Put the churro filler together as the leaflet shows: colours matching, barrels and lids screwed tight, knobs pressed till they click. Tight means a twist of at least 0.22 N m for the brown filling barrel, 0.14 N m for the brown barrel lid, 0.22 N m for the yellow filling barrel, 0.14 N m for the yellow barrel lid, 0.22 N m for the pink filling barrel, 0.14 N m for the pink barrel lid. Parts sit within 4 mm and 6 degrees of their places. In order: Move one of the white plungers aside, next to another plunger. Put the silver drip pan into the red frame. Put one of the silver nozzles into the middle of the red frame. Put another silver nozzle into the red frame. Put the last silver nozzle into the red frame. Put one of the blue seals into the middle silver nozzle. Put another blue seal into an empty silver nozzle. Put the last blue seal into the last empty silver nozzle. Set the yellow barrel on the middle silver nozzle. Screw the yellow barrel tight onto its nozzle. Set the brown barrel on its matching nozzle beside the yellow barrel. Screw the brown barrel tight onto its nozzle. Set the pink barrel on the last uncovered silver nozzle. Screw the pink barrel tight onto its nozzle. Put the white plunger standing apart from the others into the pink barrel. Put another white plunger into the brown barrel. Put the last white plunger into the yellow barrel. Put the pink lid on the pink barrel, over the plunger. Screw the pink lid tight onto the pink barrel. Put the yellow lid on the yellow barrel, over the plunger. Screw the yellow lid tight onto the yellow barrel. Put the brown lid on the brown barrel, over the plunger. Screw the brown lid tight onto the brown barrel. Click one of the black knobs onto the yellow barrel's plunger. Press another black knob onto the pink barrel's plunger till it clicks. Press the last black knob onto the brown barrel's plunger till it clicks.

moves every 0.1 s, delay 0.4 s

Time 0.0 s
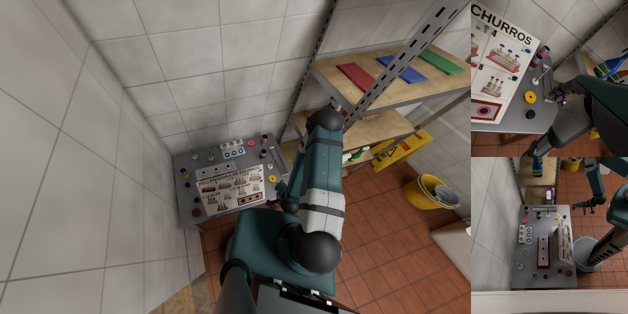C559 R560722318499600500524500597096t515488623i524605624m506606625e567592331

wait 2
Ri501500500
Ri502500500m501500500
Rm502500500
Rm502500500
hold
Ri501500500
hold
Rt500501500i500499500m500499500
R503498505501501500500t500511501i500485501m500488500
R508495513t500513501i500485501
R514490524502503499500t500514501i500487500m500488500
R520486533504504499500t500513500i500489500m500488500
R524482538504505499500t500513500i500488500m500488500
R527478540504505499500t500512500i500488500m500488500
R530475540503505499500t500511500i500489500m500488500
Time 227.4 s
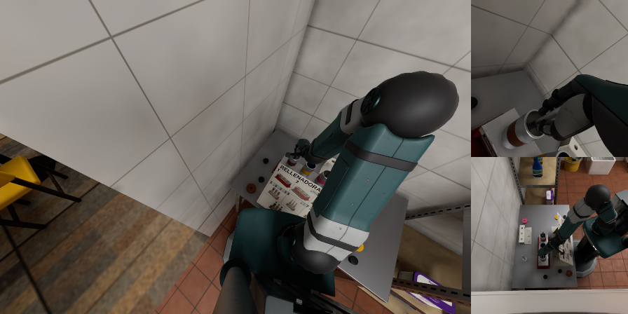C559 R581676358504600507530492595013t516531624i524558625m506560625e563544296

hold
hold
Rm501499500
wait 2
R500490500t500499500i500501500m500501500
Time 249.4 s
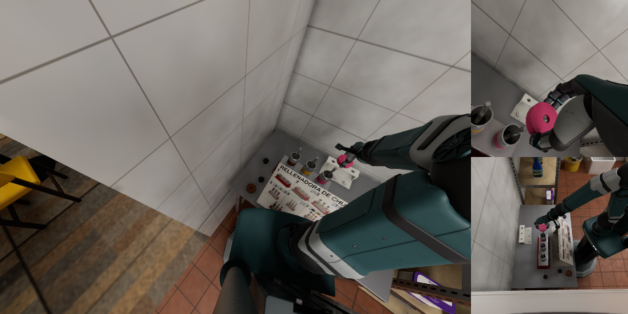C559 R617647331500600500568500573053t515512624i524579625m506580625e559531263

R500520500
R500514500
R500510500
R500508500
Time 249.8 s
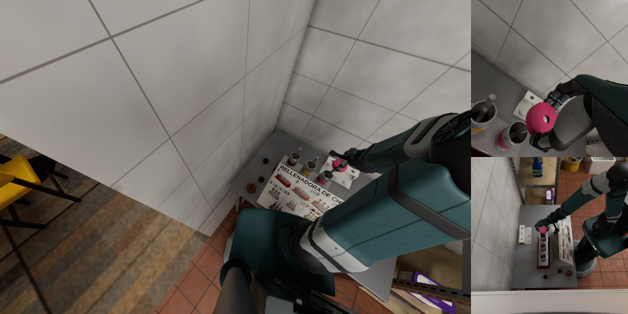C559 R617658331499600502570499572052t515512624i524579625m506580625e565533270

hold
hold
hold
R500502500
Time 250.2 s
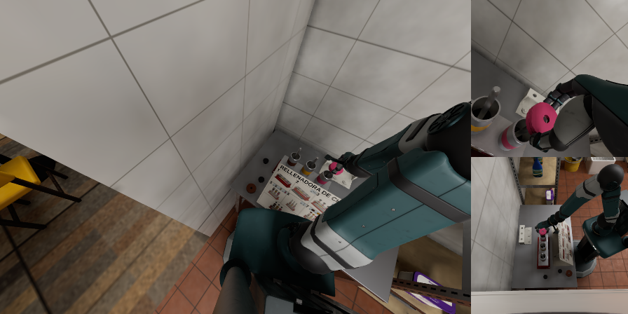C559 R617664331500600503571498571052t515512624i524579625m506580625e570536275

R500505501
R501508501499500501500
R501511501
R501513501498500502500
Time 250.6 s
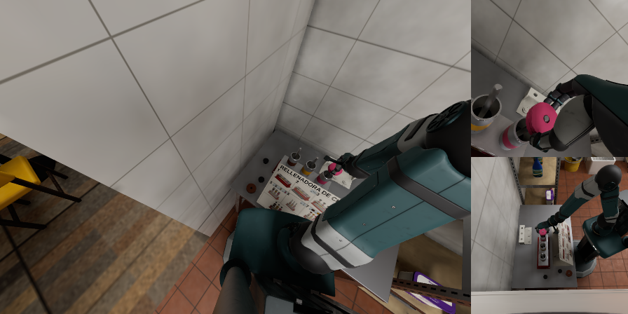C559 R617666331500600503570498571052t515512624i524579625m506580625e571536276

R501515501498500502500
R501515501498500502500
R501515501
R501514501499500501500
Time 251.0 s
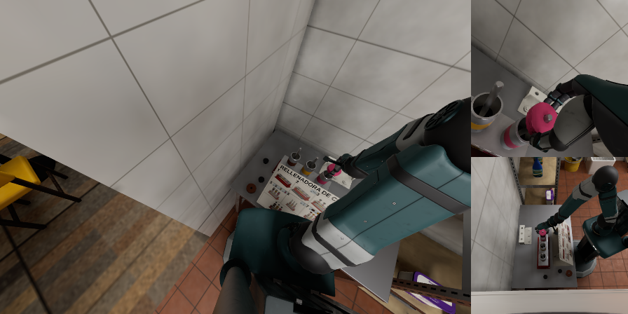C559 R617669331499600502571499571052t515512624i524579625m506580625e573538278

R501513501499500501500
R500510500499500501500
R500506500
R499503499
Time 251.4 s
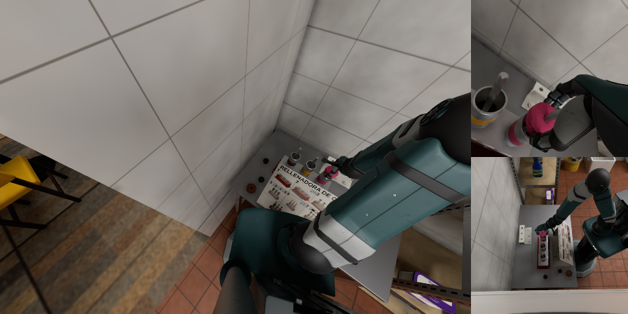C559 R617675332496600500571503571052t515512624i524579625m506580625e577541283

hold
R498501498
R498500498
R499501498502500498500
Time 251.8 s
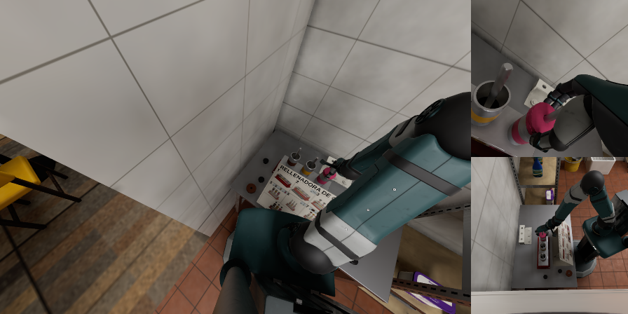C559 R617679332495600498570505571052t515512624i524579625m506580625e580544286

R499501499503500497500
R499502500503500497500
R500502500503500498500
R500502500
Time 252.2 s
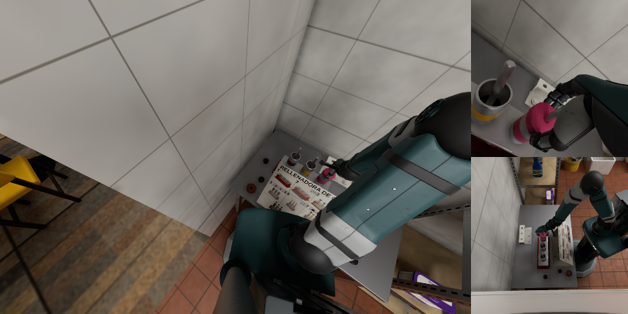C559 R617680331495600499570504571052t515513624i524579625m506580625e580544286

R500502500
hold
R500502500500500500500
hold
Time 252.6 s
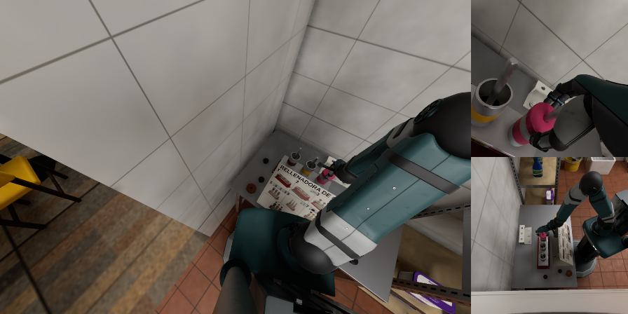C559 R617680331499600503571499571052t515513624i524579625m506580625e581544287

hold
R500497500
R500492500
R500488500
R500485500
hold
R500496499t500518498i499491499m500491498
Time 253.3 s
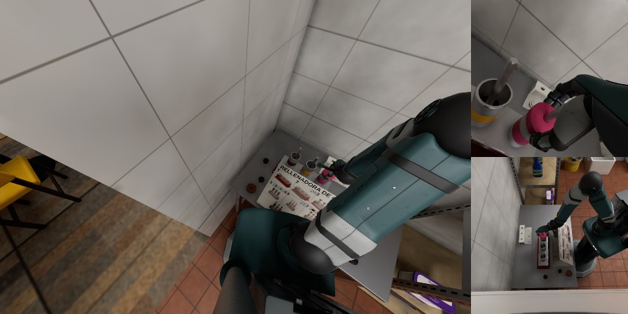C559 R617680331499600503571499571052t515513624i524579625m506580625e580544286

hold
hold
hold
R501502501499500501500
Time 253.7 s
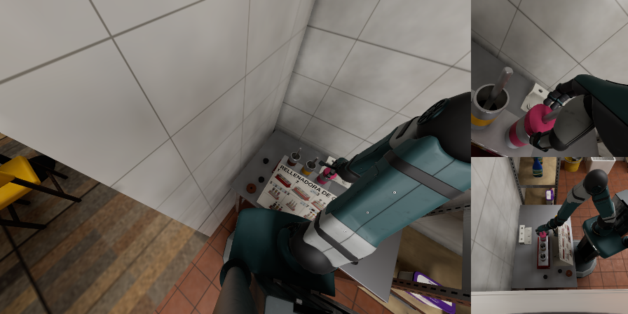C559 R617676331499600503571498571052t515513624i524578625m506580625e578542284

R502504503498500502500
R504506504497500503500
R504506504496500503500
R502506502
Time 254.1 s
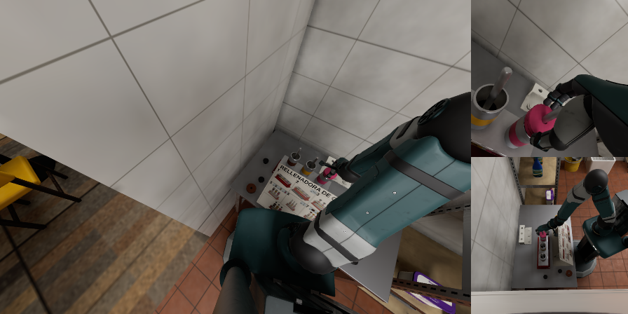C559 R617676331499600503571498571051t515513624i524578625m506580625e578542284

R501505501499500501500
R500504500
R499504499
R498504498
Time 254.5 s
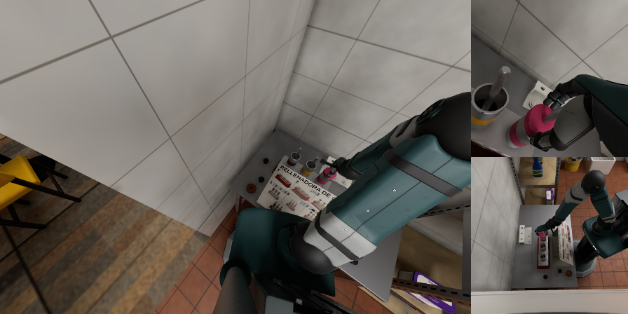C559 R618678333495600499571504571052t514513624i524578625m506580625e580543286

R498504497501500499500t502518498
R498505497502500498500
R498506498503500497500
R498506498503500497500
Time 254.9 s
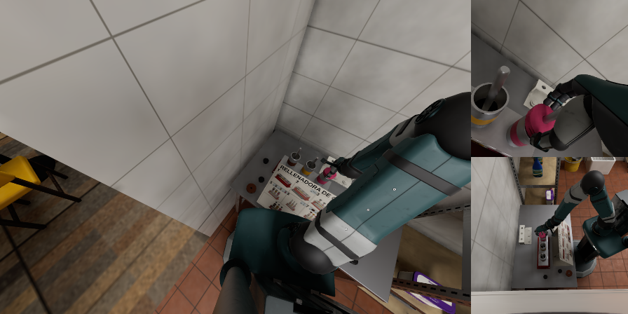C559 R618679333495600498571505571052t514513624i524578625m506580625e580543286

R499507499502500498500
R499508498501500499500
R498508498
hold
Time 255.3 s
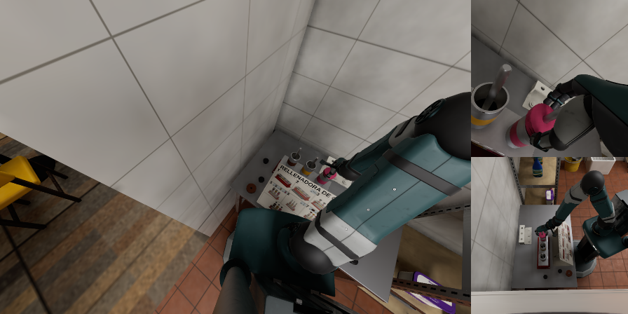C559 R618679332498600502571500571052t515513624i524578625m506580625e581544286

R498508498500500500500
hold
hold
R499503498
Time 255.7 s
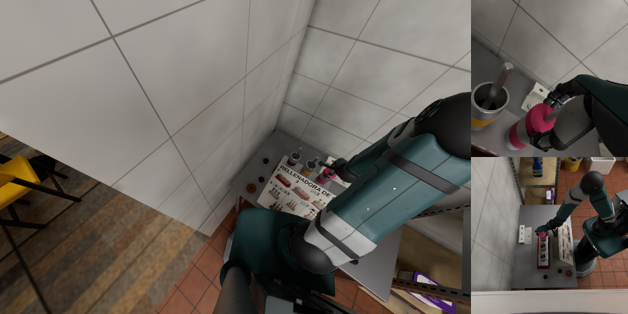C559 R618679332499600503571498571052t515513624i524579625m506580625e581544287

R499498498
R499494499
R499491499
hold
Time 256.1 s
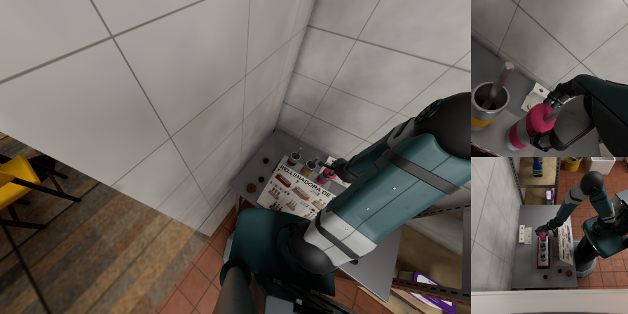C559 R618679332500600504571498571052t515513624i524579625m506580625e581544287

R500497500
hold
hold
hold
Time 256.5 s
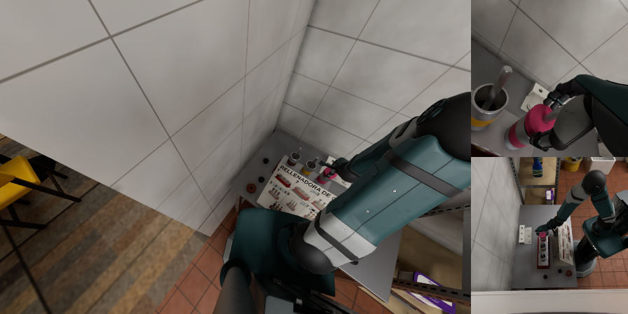C559 R617676332499600503571498571051t515513625i524578625m506580625e579542284

R500502501499500501500
R501504502498500502500
R501506503497500503500
R501507502496500504500
R500506502
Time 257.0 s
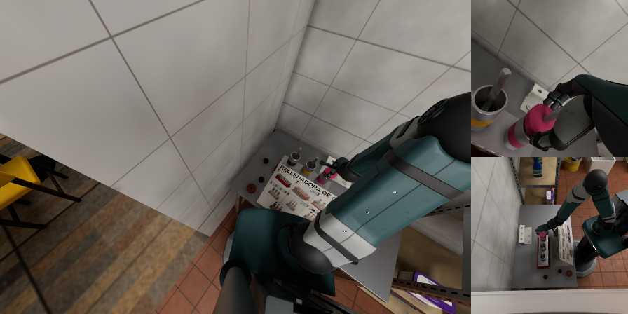C559 R617676332499600503571498571051t515513625i524578625m506580625e579542284

R500504501
R499503499
R499503498
R498503498
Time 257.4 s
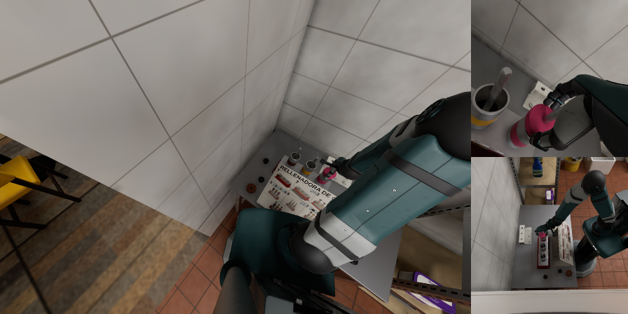C559 R617678333495600499570504571051t515513625i524578625m506580625e580543285

R498504497500500499500
R498504497502500498500
R498505498503500497500
R498505498503500497500t500517498
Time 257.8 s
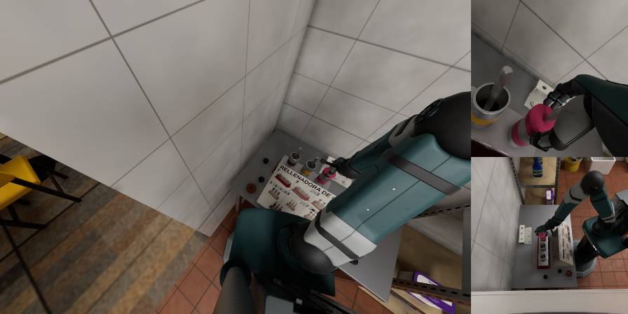C559 R617679333495600499570505571052t515513625i524578625m506580625e580543286

R499506498502500498500
R499507498501500499500
R500508498
hold
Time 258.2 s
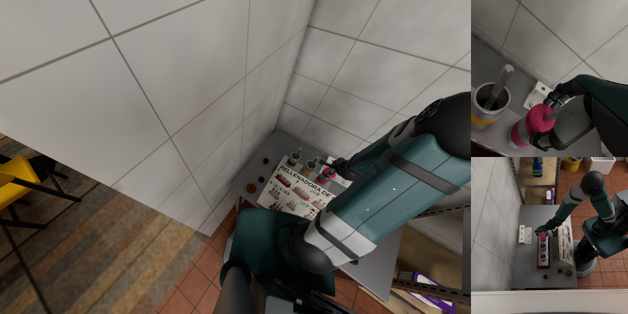C559 R617679333498600502570500571052t515513624i524579625m506580625e580544286

hold
R500502499
R500497499
R500494499
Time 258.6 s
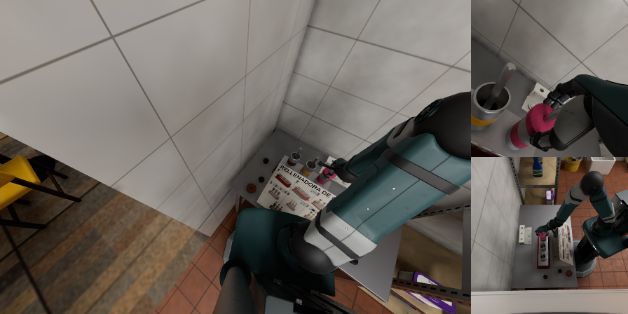C559 R618679332499600503570498571052t515513624i524579625m506580625e581544287

R499491499
R499493499
R500497500t502518498
hold
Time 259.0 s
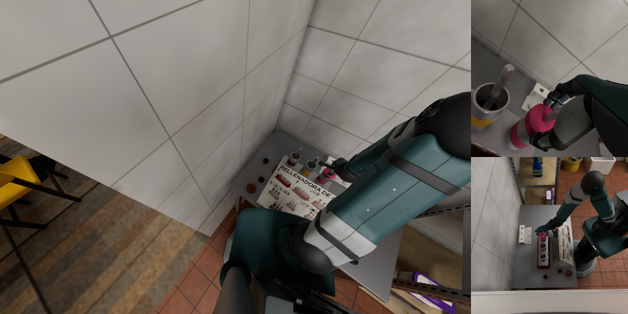C559 R617678332499600503570499571051t515513624i524578625m506580625e580543285

hold
hold
R501501500499500501500
R502504501498500502500
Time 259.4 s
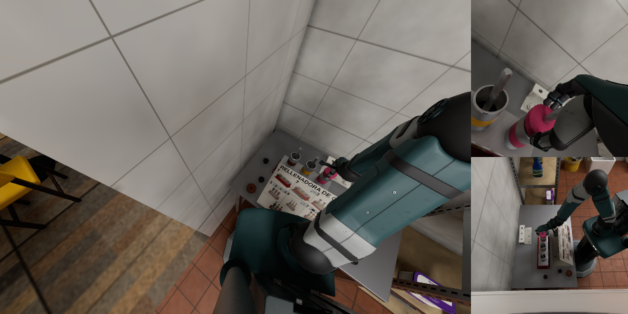C559 R617676332499600503570498571051t515513625i524578625m506580625e578542284

R502506501497500503500
R502507501496500503500
R501506501
R501505500499500501500
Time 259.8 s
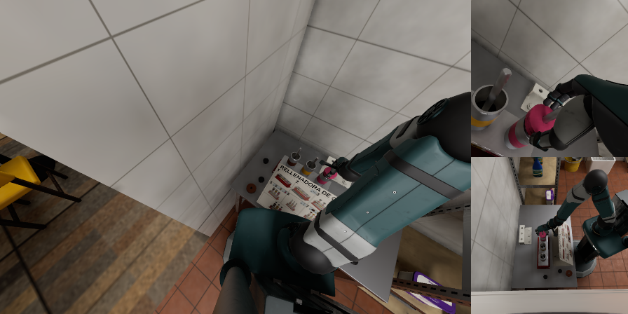C559 R617677332498600502571500571051t515513625i524578625m506580625e579542284

R499504499t500516497i499493499m500490498
R499504498
R498504498
R497504497501500500500i499492499
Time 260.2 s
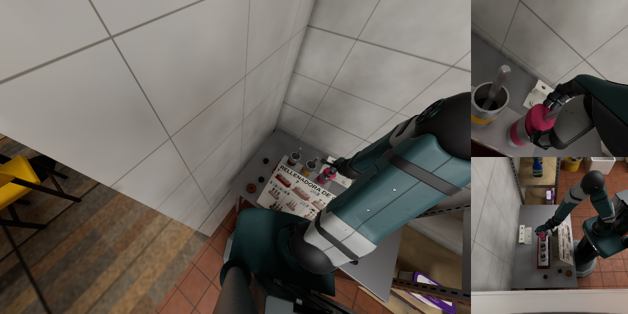C559 R618679332495600498570505571047t516516625i524576625m506579625e580543286

R497505497502500498500
R498505497503500497500
R498506498503500497500
R499507499502500498500
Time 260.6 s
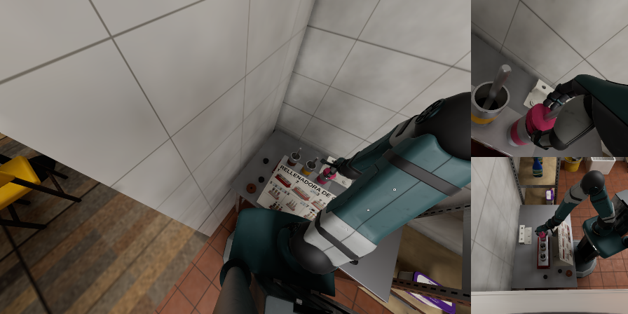C559 R618679332495600499571504571047t515517624i524576626m506580626e580543286

R499507500501500499500
R499508500
hold
hold
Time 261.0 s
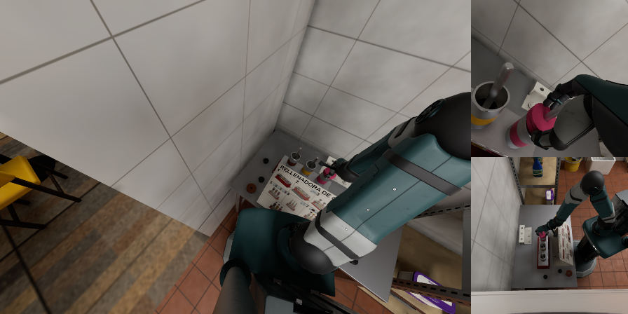C559 R618679332499600503571499571047t515517624i524577626m506580626e581544286

hold
R499501500
R499496500
R499493500
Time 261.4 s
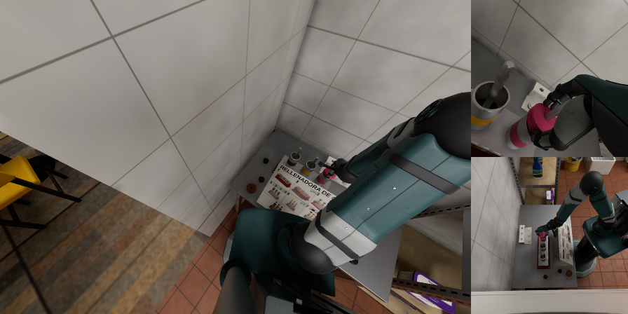C559 R618679332499600503571498571047t515516624i524577626m506580626e581544287

R499490500
R500492500
hold
hold
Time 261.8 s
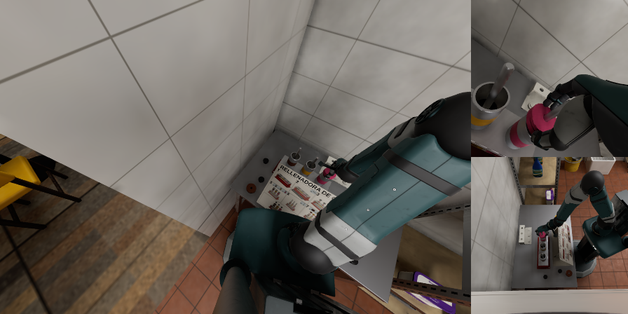C559 R617678332499600503571499571047t515516624i524576626m506580626e580543285

hold
hold
R499500499502500498500
R498501499503499497500
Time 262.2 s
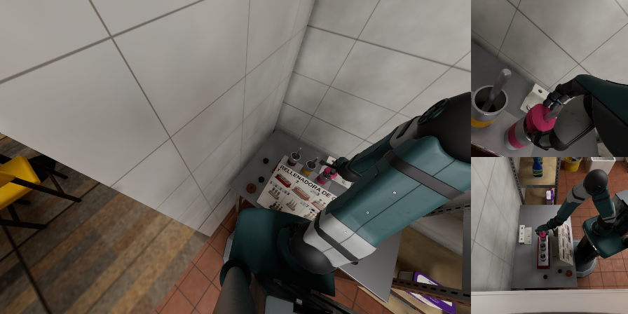C559 R617676332499600503571498571047t515516624i524576626m506579626e578542284

R498502498504499496500
R498502498504499495500
R498501498505499494500
R497502498505499494500
R497502498504499495500
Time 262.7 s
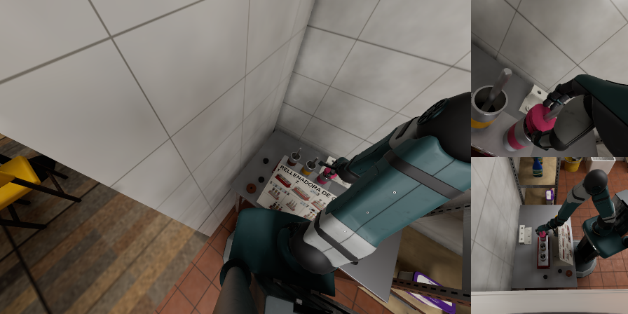C559 R617676332502600506570494571047t515516624i524576626m506579626e579542284

R498501498503499496500
hold
R500500499501500499500
R500500500
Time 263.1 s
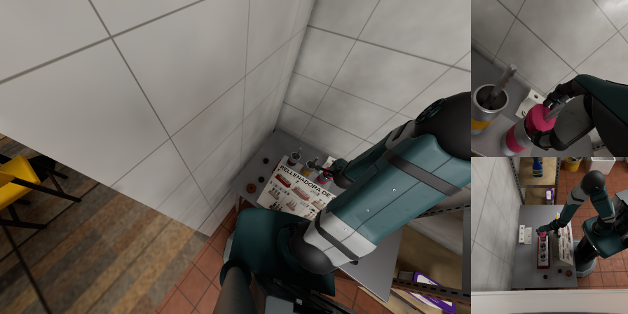C559 R616677331510599513568484571047t515516624i524576626m506579626e580544286

hold
hold
R500503501
R500505501499500501500
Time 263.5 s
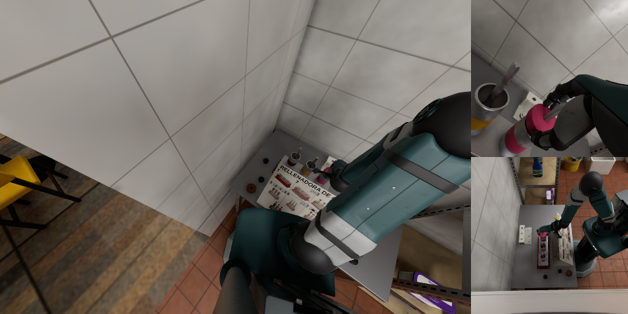C559 R616677331513598515567480571047t515516624i524576626m506579626e581544287

R500504501
R500502500499500501500
R499501499
R499501499500500500500
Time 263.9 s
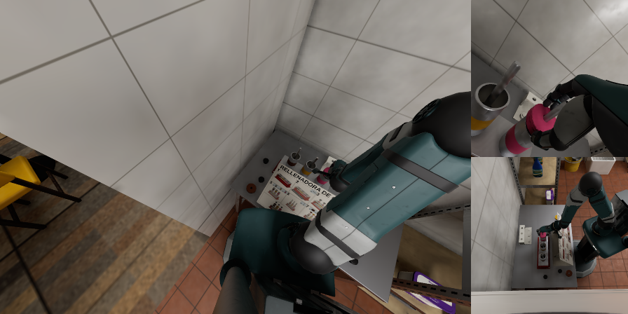C559 R616678331512598515567481572047t515516624i524576626m506579626e582545288

R499501499501500499500
R499502499502500498500
R500502499
R500503500501500499500
